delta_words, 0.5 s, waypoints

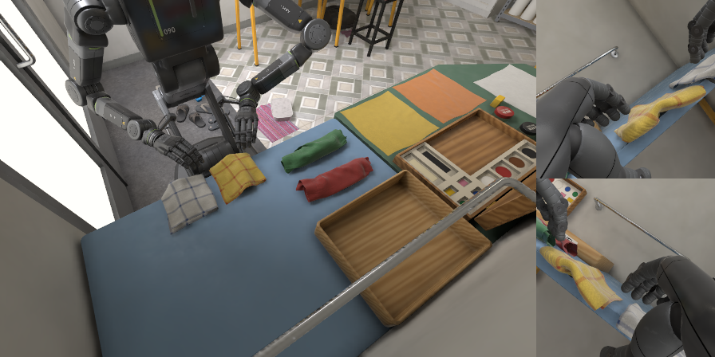R -249 649 517, 63 64 -44, 53 -77 -36, 66, tips 15 6 124, 21 87 126, 4 87 126, -12 88 121, -26 87 109. L -101 647 591, 0 64 -77, 0 77 64, 66, tips 15 -6 124, 21 -87 126, 4 -87 125, -12 -87 122, -27 -87 109. Base. Camera 663, -2 82 57, 100 2 0

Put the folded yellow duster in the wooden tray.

R right 54 up 2 near 13 ccw 5 close 1t500500500i500500500m500500500r500500500l500500500 L left 1 near 30 tipaway 0t500500500i500500500m500500500r500500500l500500500 B500500500
